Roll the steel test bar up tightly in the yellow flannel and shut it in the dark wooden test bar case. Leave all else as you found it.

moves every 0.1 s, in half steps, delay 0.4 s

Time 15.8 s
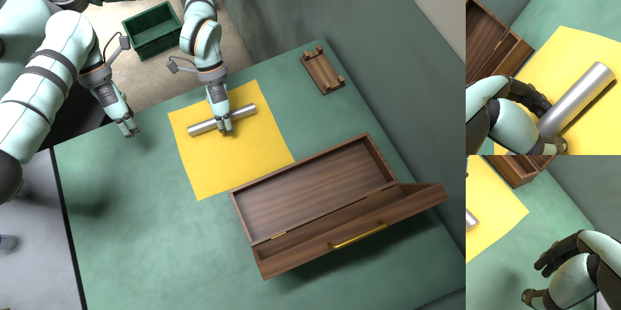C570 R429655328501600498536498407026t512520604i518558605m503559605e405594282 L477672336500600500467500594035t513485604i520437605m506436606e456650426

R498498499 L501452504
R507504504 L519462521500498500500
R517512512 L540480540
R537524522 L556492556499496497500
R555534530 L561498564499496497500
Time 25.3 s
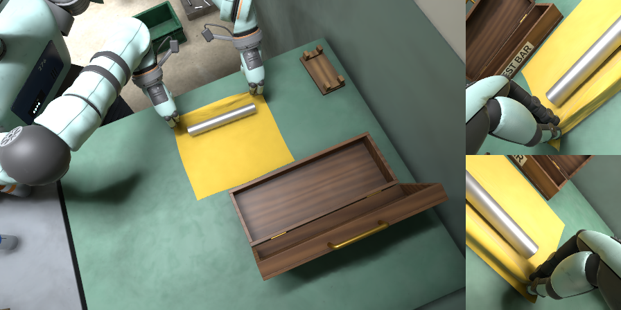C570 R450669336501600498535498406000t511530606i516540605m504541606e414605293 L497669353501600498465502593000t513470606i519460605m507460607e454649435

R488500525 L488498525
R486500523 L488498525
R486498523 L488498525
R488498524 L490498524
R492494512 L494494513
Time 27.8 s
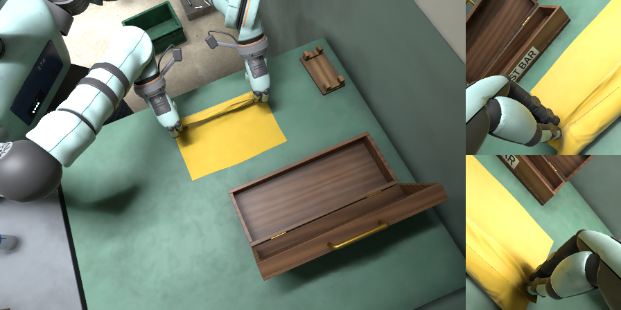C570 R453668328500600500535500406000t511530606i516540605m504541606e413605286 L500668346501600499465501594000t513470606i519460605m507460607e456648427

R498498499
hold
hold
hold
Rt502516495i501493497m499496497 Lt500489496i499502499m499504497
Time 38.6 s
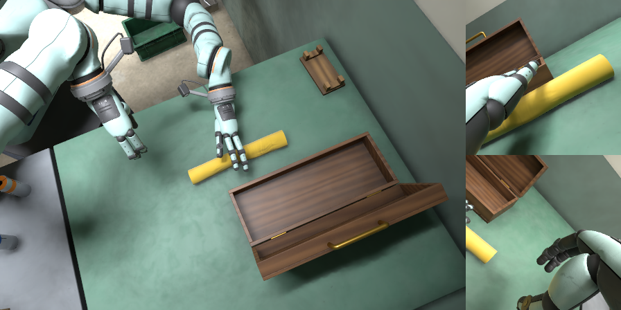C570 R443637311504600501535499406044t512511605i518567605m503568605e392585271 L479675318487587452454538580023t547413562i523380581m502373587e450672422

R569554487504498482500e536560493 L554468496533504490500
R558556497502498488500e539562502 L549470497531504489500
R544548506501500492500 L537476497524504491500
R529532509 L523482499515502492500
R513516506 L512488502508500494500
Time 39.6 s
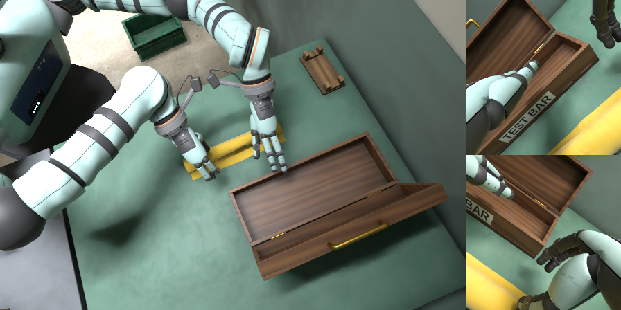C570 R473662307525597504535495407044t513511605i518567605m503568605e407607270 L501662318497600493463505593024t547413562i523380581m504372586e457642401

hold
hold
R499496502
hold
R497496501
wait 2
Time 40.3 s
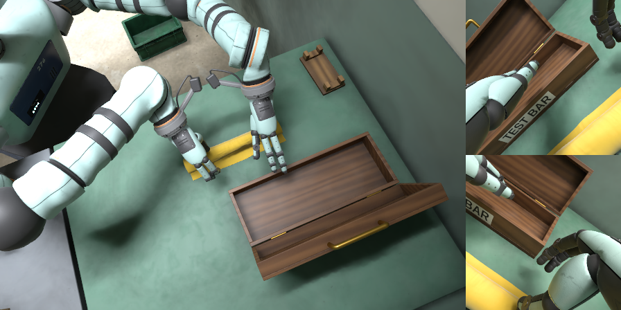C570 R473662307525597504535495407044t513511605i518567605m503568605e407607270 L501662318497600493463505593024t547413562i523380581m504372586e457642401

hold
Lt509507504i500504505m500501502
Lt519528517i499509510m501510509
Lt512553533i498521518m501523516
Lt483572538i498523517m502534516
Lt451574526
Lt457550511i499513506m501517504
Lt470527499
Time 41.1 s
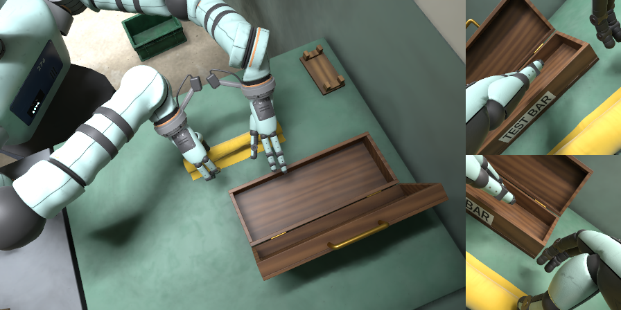C570 R473661307525597504535495407044t513511605i518567605m503568605e407607270 L501662318497600493463505593029t556420567i522383586m504374589e457642401

hold
Lt494504499m500501500
Lt511494502i500495498m500497500
Lt538468497i502480490m499488497
Lt549442483i502472483m499477493
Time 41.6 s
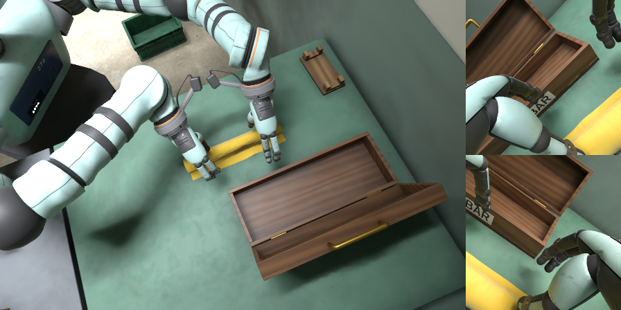C570 R473661307525597504535495407044t513511605i518567605m503568605e407607270 L501662318497600493463505593080t519506605i520412605m506410605e457642401

Lt532426466i502471479m498469485
Lt500432462i501483485
Lt485456474m499487490
Lt484479488i501496496m500493493
Lt490493497
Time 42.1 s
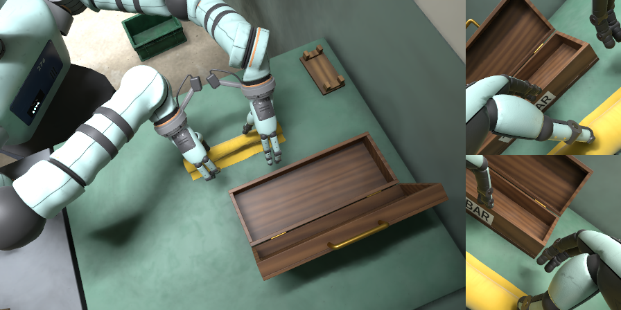C570 R473661307525597504535495407044t513511605i518567605m503568605e407607270 L501662318497600493463505593072t551483601i521399599m505398603e457642401

L495498503t493496499i500499498m500497497
R490490497 L487502508493500502500i500500499
R482484492 L473508519488498505500i500498497
R469474486 L454518533479496506500t499499499
R459468483 L437526545472496510500
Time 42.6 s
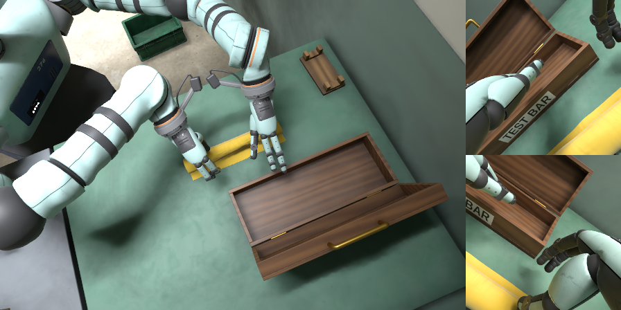C570 R473661307525597504535495407044t513511605i518567605m503568605e407607270 L501662318497600493463505593025t551415564i522382585m504372587e457642401

R465472485499502502500 L429528551467496510500t501500500
R478480489 L429530551467496512500e469582591
R489490494 L432534549467496512500
L435532546469496511500t498499500
L449526536479498508500t497499500
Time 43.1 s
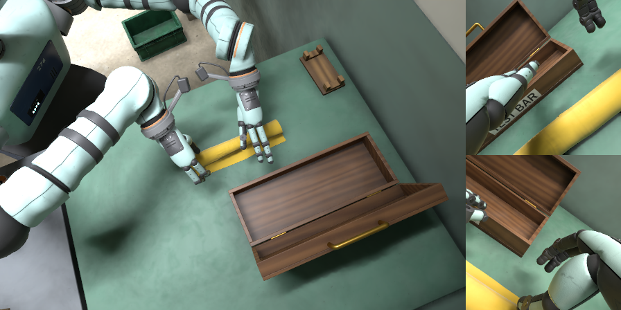C570 R467657304525597504536495407044t513511605i518567605m503568605e403603266 L492666324493597478460517590024t547413562i522380582m504371586e457653417

L465522523490500505500
L482522511t499500500
L493522502t501500500
L499520497
L499516496
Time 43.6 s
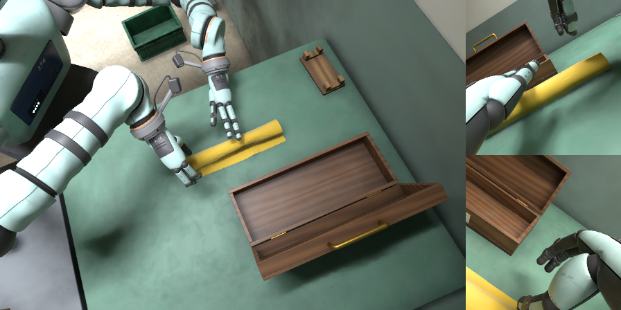C570 R464655303524597503535495406044t513511605i518567605m503568605e401602264 L474675336487586451454538580024t546412562i522380582m504371586e445672441

L501510492
L502506486
L507502479m498504505
L508502475m498506507
L509504473m497507508
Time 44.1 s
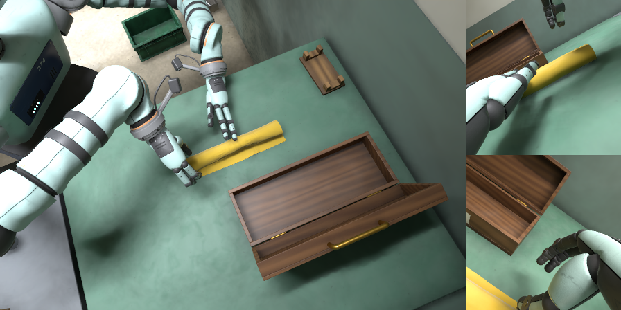C570 R464655303524597503535495406044t513511605i518567605m503568605e401602265 L473680337486586451454539580026t547413562i522380582m505368582e443676441

L509506471m497508509
L509506467m496509511
L509508465m496509511
L510508468m497510511
L510508470
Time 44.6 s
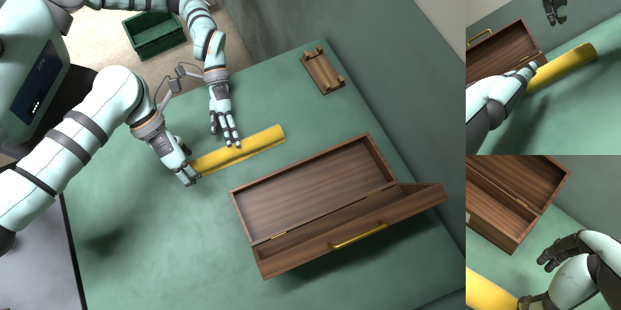C570 R464655303524597503535495406044t513511605i518567605m503568605e401602265 L475681332486586450454539580026t547413562i522380581m506367580e445676436

L507510471503500503500i500502503m497511512
L506510475
L504510482
L502510488m497511511
hold
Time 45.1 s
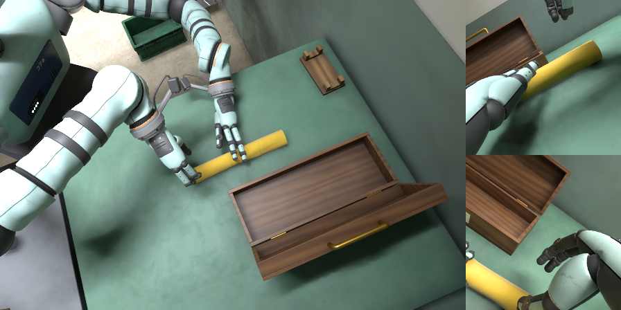C570 R464655303524597503535495406044t513511605i518567605m503568605e401602265 L478681323487585449455540580026t546412562i523379580m504369583e447676428

Lm497511511
Lm498511511
hold
hold
Li499502501
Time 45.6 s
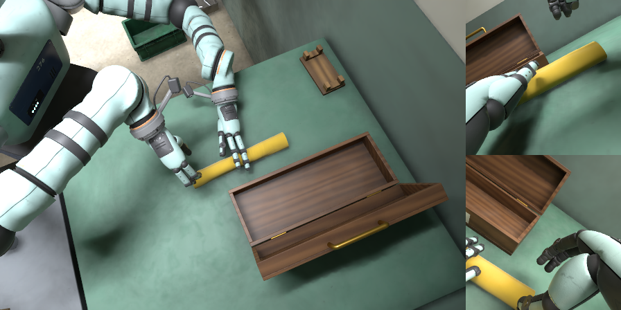C570 R464655303524597503535495406044t513511605i518567605m503568605e401602265 L480681319487585449454541579024t546412562i523379581m504371585e448676424

hold
Lm498511511
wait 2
L498504499i500499500
L498498499
L496494499i501499499
R500496500 L496490501m498509509
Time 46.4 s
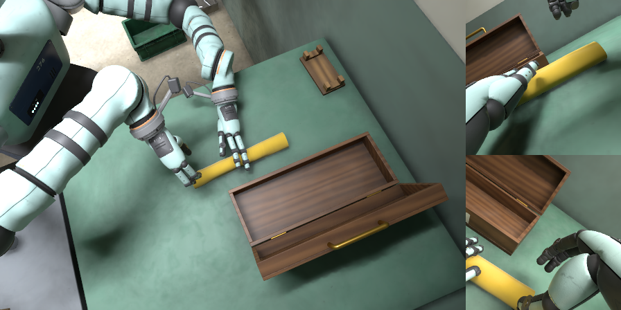C570 R464655303524597503535495406044t513511605i518567605m503568605e401602264 L480681319487585449455541579023t546412562i522381582m503371585e448676424

L497484501m499506506
L498478499m500504504
L500474500
L506470502502500501500m501495495
L517466499509502497500m502492492
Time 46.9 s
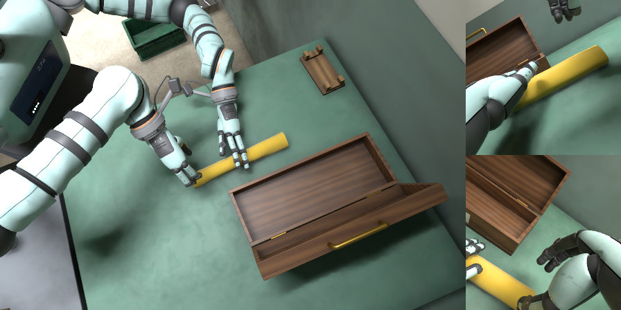C570 R464655303524597503535495406044t513511605i518567605m503568605e401602265 L480680319486585450454539580021t546412562i523380582m502376591e448675424

L528464497516504495500m501492492
L538464491523504493500
R498500499 L544466487528504490500
R506504502 L549468486531504487500
R516510503 L548470488533504488500m500499499
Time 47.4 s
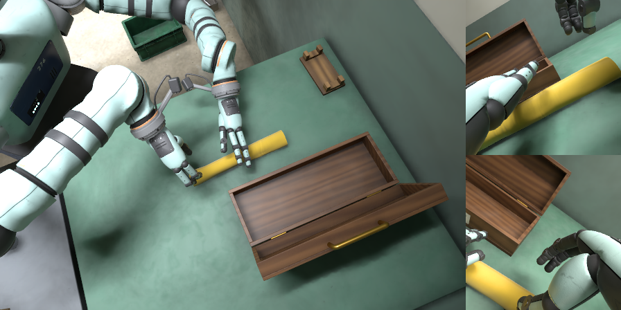C570 R464654303524597503535495406044t513511605i518567605m503568605e401602265 L482673319486587453455537581022t546412562i523380581m503376591e451669422

R529520507 L544472489530504491500m501500500
R537528510 L537474489524504491500
R531524508 L525482493518502491500m500501500
R520516504 L513488498512502495500
R510506503 L504492499505500497500
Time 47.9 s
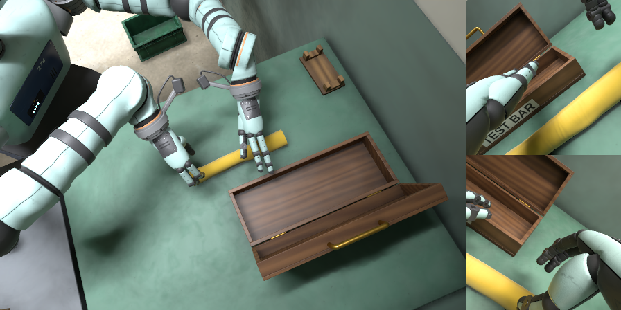C570 R466656303524597503535495406044t513511605i518567605m503568605e402603266 L495665317492597478461517591024t546412562i523380581m503371586e457651408

hold
hold
hold
hold
hold
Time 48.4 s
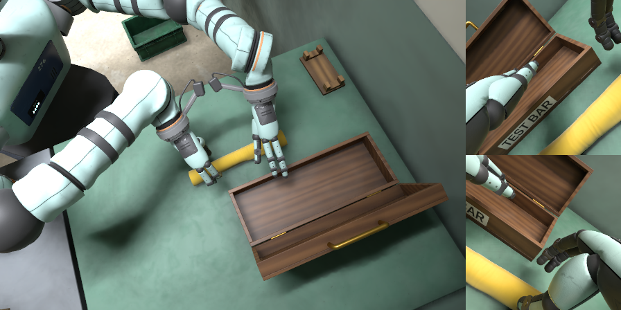C570 R474662305524597503535495406044t513511605i518567605m503568605e407607270 L502661315497600493464505593024t546412562i523380581m504372585e456642398

L497498501
hold
L497498501
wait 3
Lt509507504i499504505m500502503
Lt519528517i499510511m501511510
Lt512553532i498523518m502525516
Lt484572538i498523517m502530516
Lt452574526i499516510m501527510
Lt457550511i499511506
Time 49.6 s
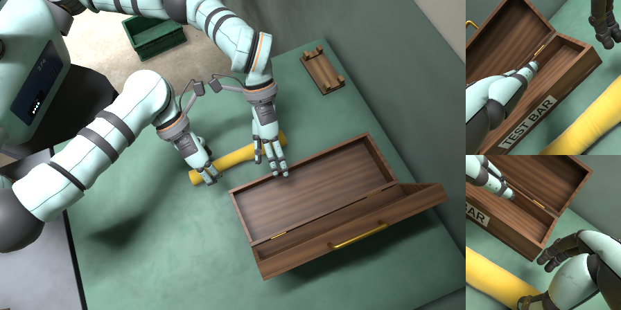C570 R474662305524597503535495406044t513511605i518567605m503568605e407607269 L502662316497600493464505593026t551416565i522382584m504373587e456642398

Lt470527499
Lt488511497
Lt493505499
hold
hold
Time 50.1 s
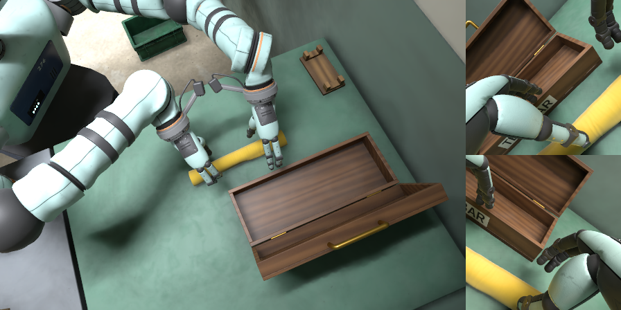C570 R474662305524597503535495406044t513511605i518567605m503568605e407607269 L502662316497600493464505593080t526500606i520406602m505408605e456642398

R495504503503496499500 L495504509500496500500t499498501i500505501m500503500
R494512506503492499500 L491512514500492500500t500492501i500511501m500508499
R494528506500494500500 L492526512t500487501i500514501m500512500
R496540505500496500500 L493538508500498500500t500488500i500512500m500512500
R497538503500498500500e511518506 L496538505t500488500i500511500m500513500
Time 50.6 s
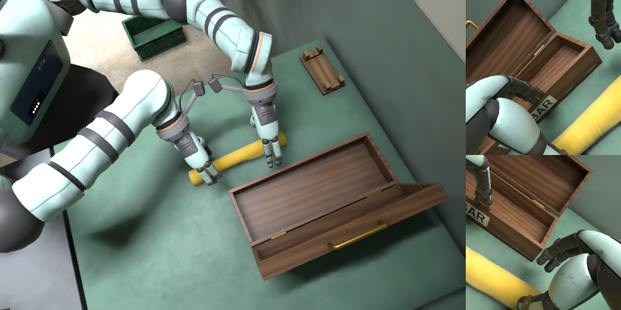C570 R474662305524597503535495406044t513511605i518567605m503568605e407607269 L502662316497600493464505593080t513511603i520410604m505410606e456642398

R498528499e506508506 L497528501t500494500i500505500m500511500
R498512499e505508504 L497512501t500493500i500504500m500505500
L496502501t500497500i500501500m501500500
Lt500493500i500503500m500501500
Lt500499500i500501500m500501500
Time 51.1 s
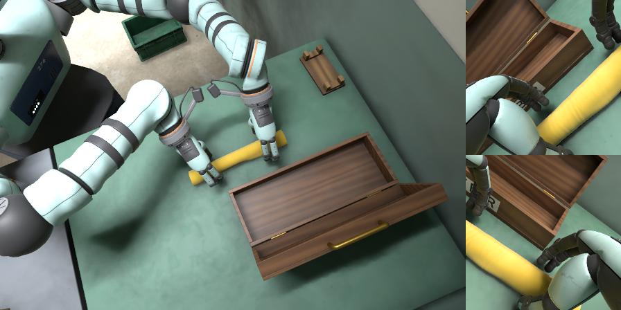C570 R473671306524597505539495408044t513511605i518567605m503568605e408611269 L501671318497600493460505591053t513494604i520430605m505427605e457648403

Lt500496500i500502500m500503500
Lt500501500i501500500m500501500
L497494501i501500500m500501500
Li500499500
hold
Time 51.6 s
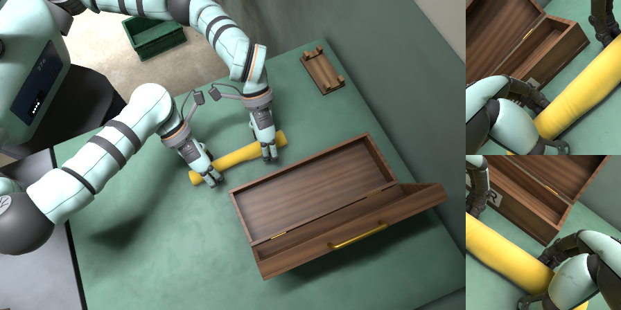C570 R473672306524597505539495408044t513511605i518567605m503568605e409611269 L501672318497600493460505592043t513488604i520433605m506431605e457649403

R497498501
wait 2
Rt500506500i500495500m500495500 Lt500495500i500505500m500505500
hold
Ri500495500 Lt500495500i500505500m500505500
Rt500504500i500495500m500496500 Lt500496500i500505500m500505500
Rt500504500i500495500m500496500 Lt500496500i500505500m500505500
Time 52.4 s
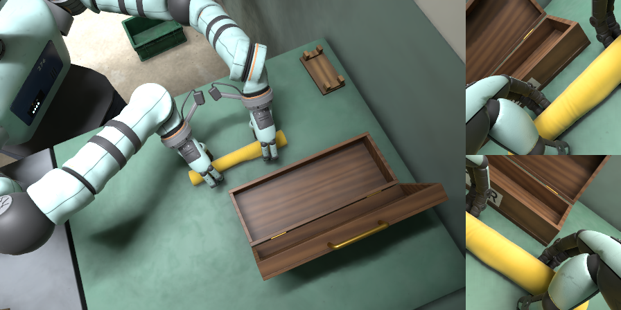C570 R473672306524597505539495408042t513512605i518566605m503567605e409611269 L501672318497600493460505592042t513488604i520433605m506433605e457649403

Rt500504500i500495500m500496500 Lt500496500i500505500m500505500
Rt500504500i500495500m500496500 Lt500496500i500506500m500505500
Rt500504500i500495500m500496500 Lt500495500i500506500m500505500
Rt500505500i500495500m500496501 Lt500495500i500506500m500505500
Rt500506500i500494500m500496501 Lt500494500i500507500m500506500
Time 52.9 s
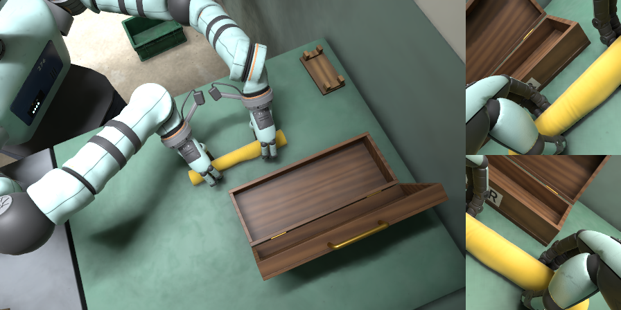C570 R473672306524597505539495408028t513519605i518559605m503560605e409611269 L501672318497600493460505592029t513482605i520440606m506441605e457649403

Rt500504500i500493500m500495500 Lt500498499i500508499m500507499
Rt500502499i499497499m500493499 Lm500508499
Rm500493499 Lt500492498i499506498m499504498
Rm500493499 Lt501483497i498508497m499505497
Lt501477495i498510497m499508496
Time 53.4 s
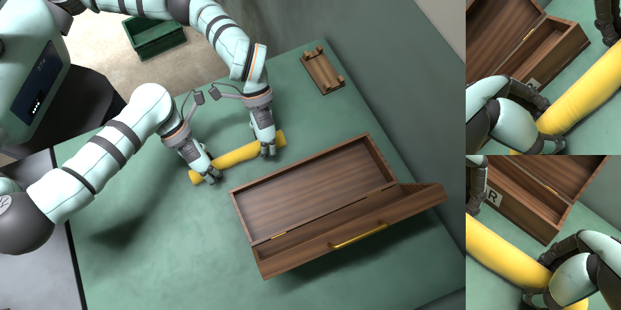C570 R473672306524597505539495408024t513520605i518556606m503556606e409611269 L501672318497600493460505592024t513482605i521445607m506445607e457649403

Rt501511498i500494499m501496498 Lt502475494i498512496m500510496
Rt501518496i500490497m501494497
Rt502523494i500487496m501492496
R498492499 L497492501
R498484499 L496484501
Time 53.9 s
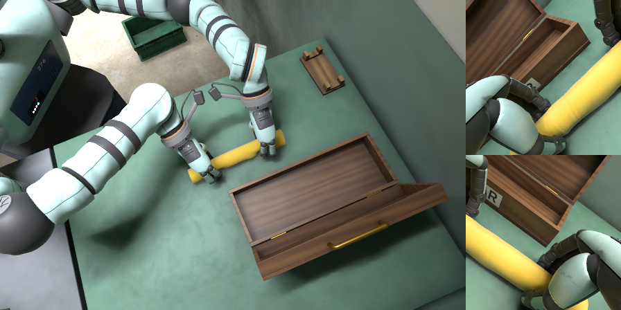C570 R473672306524597505539495408023t513518605i518554606m503553606e409611269 L501672318497600493460505592023t513483605i521447606m506447606e457649403

R498468499 L496468501
R496450501 L496450501
R496438501 L495434503
R496428501 L495428503
R497434501 L496434501
R497452501 L496452501
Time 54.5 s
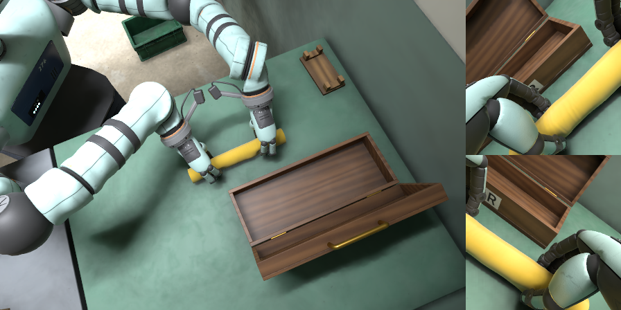C570 R473668306524597505539495408022t513519605i518554606m504553606e407608269 L501668318497600493460505591023t513483605i521447606m506447606e457646402

R498472499 L496472501
R498486499 L497486501
hold
L496494501
hold
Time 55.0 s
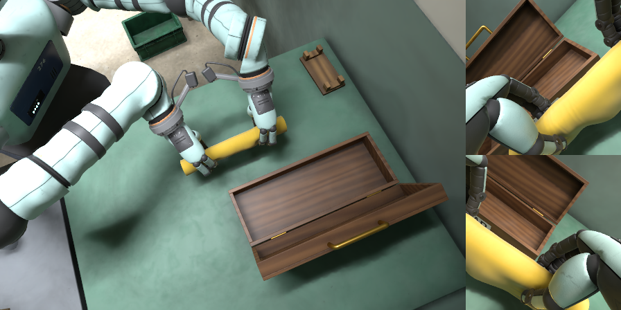C570 R473654306524597505539495408022t513519605i518554606m504553606e404601270 L501654318497600493460505591023t513483605i521447606m506447606e457638400

hold
hold
R496494501
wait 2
R503496511500496500500 L499494516501496498500
R511496525498492499500 L506494533501492498500
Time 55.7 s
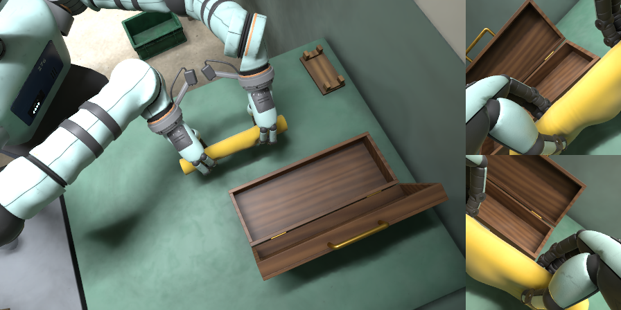C570 R473653306524597505539495408022t513519605i518554606m504553606e404601270 L501653318497600493460505592023t513483605i521447606m506447606e457637400

R523494545497486497500 L515494557498486499500
R533494561497480497500 L522494581496480499500
R538494571497476497500 L524494594496478499500
R541494574497474497500 L528494597497476497500
R542494572497474497500e532532550 L526494595497476497500
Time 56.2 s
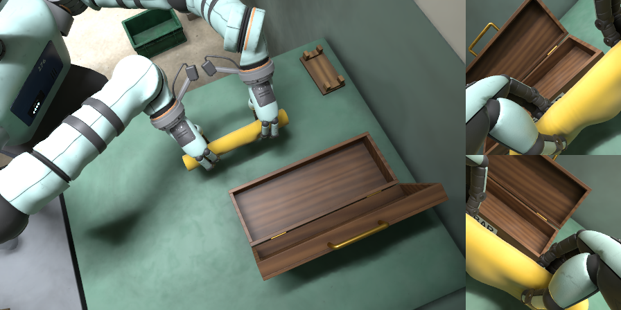C570 R475653309524597506543494410022t513519605i518554606m504553606e405601272 L502653323498600493456506590023t513483605i521447606m506447606e457638403

R542494572499474496500e530534552 L524494594499476497500
R541494570499476496500 L524494590498476499500
R538492565497478495500 L522492583498478499500
R526494548499482497500 L514494561499484497500
R515494530499488497500 L507494536499490497500
